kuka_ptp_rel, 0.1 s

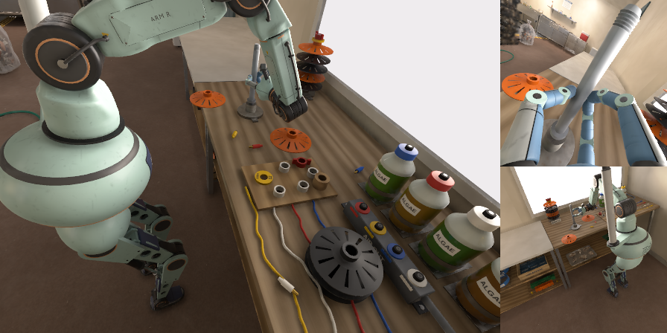R joints 12 57 90 84 92 -62, 523 136 953, 9 100 -4, 99 -9 -5, 13, tips 0 -21 145, 7 10 141, -3 10 141. Torso joints 283. Base. Camera 6 -614 1324, 44 60 -67, 85 -51 10

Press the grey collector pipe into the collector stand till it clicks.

PTP_REL {A1 -0.01, A2 0.15, A3 -0.11, A4 0.01, A5 -0.01, A6 -0.03}
GRIP(12.2)
